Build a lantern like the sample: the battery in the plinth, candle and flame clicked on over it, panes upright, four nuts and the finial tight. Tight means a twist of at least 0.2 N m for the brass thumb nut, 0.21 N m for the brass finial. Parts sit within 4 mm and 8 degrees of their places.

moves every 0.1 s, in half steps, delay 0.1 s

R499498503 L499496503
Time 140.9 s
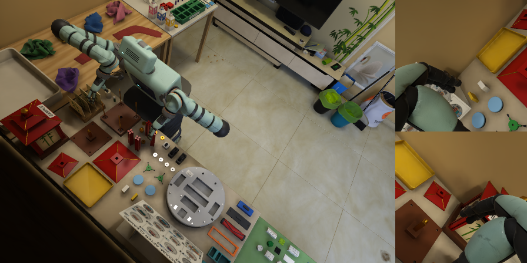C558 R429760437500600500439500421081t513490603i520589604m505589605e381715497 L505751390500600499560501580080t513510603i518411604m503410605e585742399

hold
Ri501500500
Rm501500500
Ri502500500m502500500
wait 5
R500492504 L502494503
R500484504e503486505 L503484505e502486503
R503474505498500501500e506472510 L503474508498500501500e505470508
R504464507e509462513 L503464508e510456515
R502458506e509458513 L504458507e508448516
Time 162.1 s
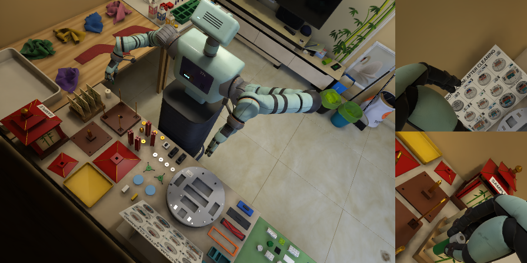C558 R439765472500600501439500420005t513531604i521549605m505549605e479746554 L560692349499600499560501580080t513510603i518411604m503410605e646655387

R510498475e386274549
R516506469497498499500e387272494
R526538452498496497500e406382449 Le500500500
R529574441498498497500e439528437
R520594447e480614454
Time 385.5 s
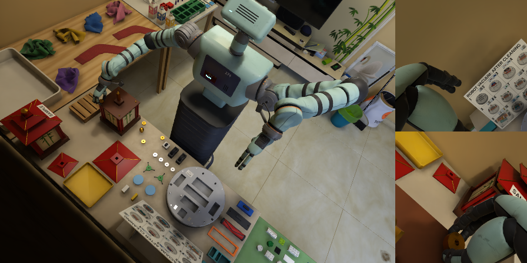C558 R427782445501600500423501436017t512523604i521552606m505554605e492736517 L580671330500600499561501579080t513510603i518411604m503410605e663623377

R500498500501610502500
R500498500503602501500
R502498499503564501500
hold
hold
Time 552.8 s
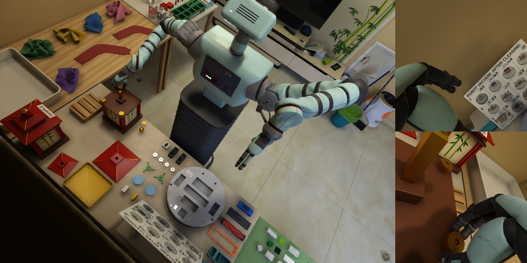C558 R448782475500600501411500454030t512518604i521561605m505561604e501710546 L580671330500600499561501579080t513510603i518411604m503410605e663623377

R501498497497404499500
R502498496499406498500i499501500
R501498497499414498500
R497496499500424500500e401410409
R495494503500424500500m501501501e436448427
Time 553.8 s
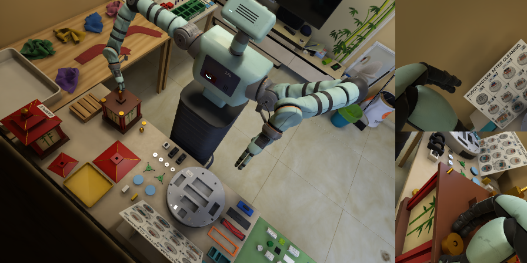C558 R448782475499600499549499413034t513516604i520562605m506562606e465678523 L580671330500600499561501579080t513510603i518411604m503410605e663623378

R502498499503404501500
R501498497502404499500
R501496497502424499500
R501496497503462501500
hold
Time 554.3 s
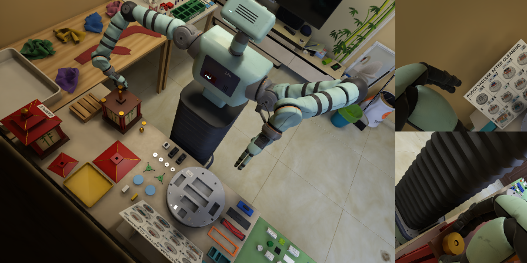C558 R448782475500600500597500474034t513516604i520562605m506562606e460686513 L580671330500600499561501579080t513510603i518411604m503410605e663623378

hold
Rt500501501i500498500m500497500
Rt500504501i500496500m500494500
Ri500495500
Rt500505500i500496500m500494500
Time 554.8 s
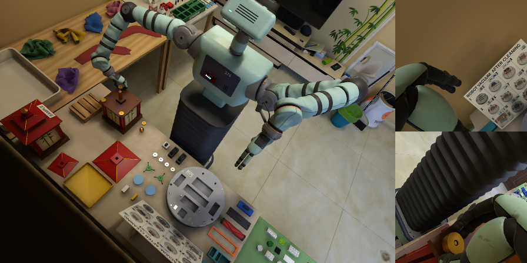C558 R448782475500600500597500475027t513519605i520559605m506558606e459686512 L580671330500600499561501579080t513510603i518411604m503410605e663623378

Rt500506500i500495500m500494500
Rt500506500i500495500m500494500
Rt500500499i500495500m500499499
Rt500503499i500499500m499497499
Rt501509498i500498499m499495498
Rt501515496i499496498m499493497
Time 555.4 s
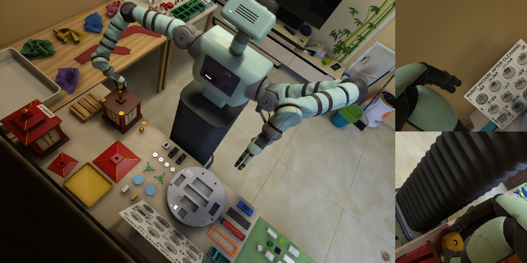C558 R448782475500600500597500475019t513522605i520554605m505553606e459686512 L580671330500600499561501579080t513510603i518411604m503410605e663623378

Rt501516496i499494498m500493497
Rm500493497
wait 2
R503496501500504500500
R503496501500540500500
R502498499500584500500
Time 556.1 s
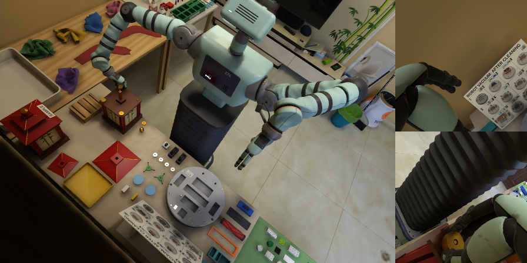C558 R448782475500600500593500463017t512523605i520554605m505553605e460685514 L580671330500600499561501579080t513510603i518411604m503410605e663623377

R503498501498604501500
R503496501498608501500
R503496498497608499500
R502496496497608499500
R502496496500598500500
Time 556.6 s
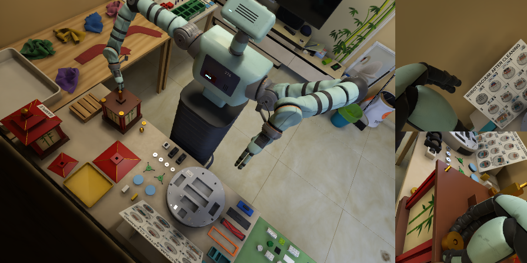C558 R448782475500600499517499401017t511523605i520553605m505552605e467677525 L580671331500600499561501579080t513510603i518411604m503410605e663623378

R502498496500584500500
R504500495500578500500
R505500497499580498500t504515495m500495498
R502498499500584500500e619616593
R501498502499594503500t506516496m500494498
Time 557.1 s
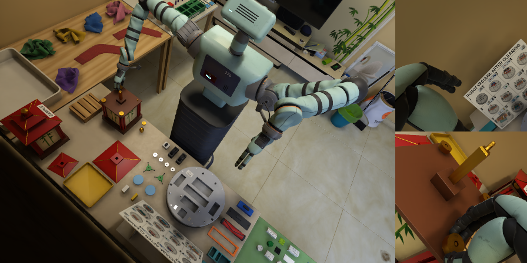C558 R448783474501600500449500414017t509522604i520552605m505552605e477683537 L580671330500600499561501579080t513510603i518411604m503410605e663623378

R501498502498602501500e639666528
R502496499500608500500t503514496m499493497
R501498497501610502500
R501498497501580502500t502513497i499493498
R501496497501536502500
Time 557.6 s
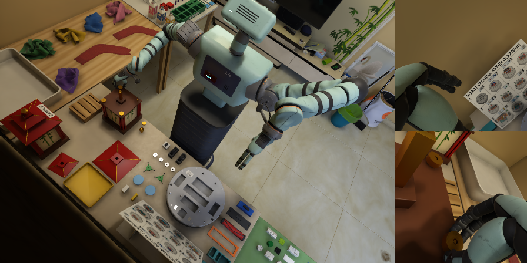C558 R448782475500600499400500497017t509524604i520554605m505553605e512729538 L580671330500600499561501579080t513510603i518411604m503410605e663623378

hold
hold
hold
hold
hold
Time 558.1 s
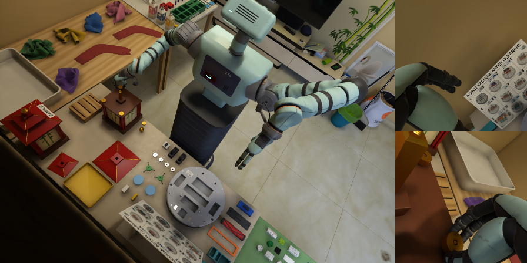C558 R448782475500600500400500501016t508524604i520553605m505553605e513730537 L580671330500600499561501579080t513510603i518411604m503410605e663623378

R499498498
hold
R499496498
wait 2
Rt504510498i499496499m500495498
Rt501503500i500499500m500498500
Rt500499500i500501500m500501500
Rt500499500i500502500m500502500
Rt500499500i500502500
Rt501498500i500503500m500503500
Rt502494500i500506500m500507500
Rt504489499i500512500m500512500
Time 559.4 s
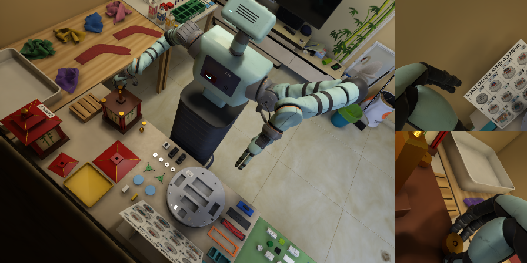C558 R448782475500600500400500501022t507520605i520555605m505555605e513730536 L580671330500600499561501579080t513510603i518411604m503410605e663623378

Rt504489500i500512500m500512500
Rt503493500
R500498500i500504500
Rm501502500
hold
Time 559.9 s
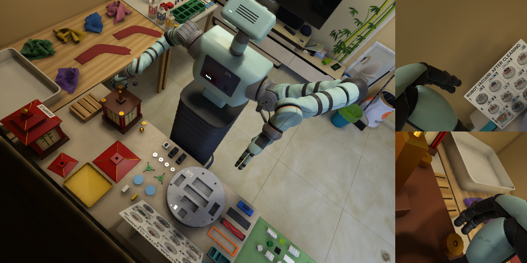C558 R448782475500600500400500501048t512509605i520569605m505569605e513730536 L580671330500600499561501579080t513510603i518411604m503410605e663623378

hold
R500492500
R500468500500498500500
R505440497500494500500e488478515
R516420488500488500500e485472517
R532414475500482500500e484474515
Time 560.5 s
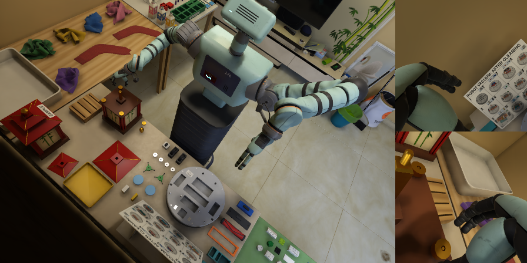C558 R449771474500600499400500496048t512509605i520569605m506570605e511726539 L580671330500600499561501579080t513510603i518411604m503410605e663623378

R556426454500474500500
R569446441500472500500e469480503
R548470460502482499500e422426519
R517492486e431426518
Re473468506
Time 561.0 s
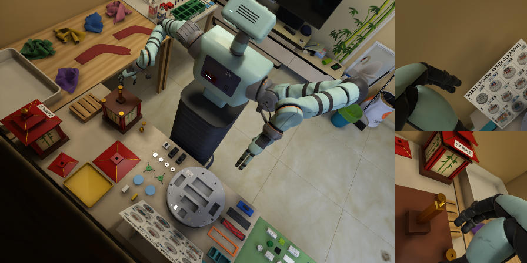C558 R461759464499600500402499479048t512509605i520569605m506570605e502718542 L581671330500600499561501579080t513510603i518411604m503410605e663623378

hold
hold
R502496499
hold
hold
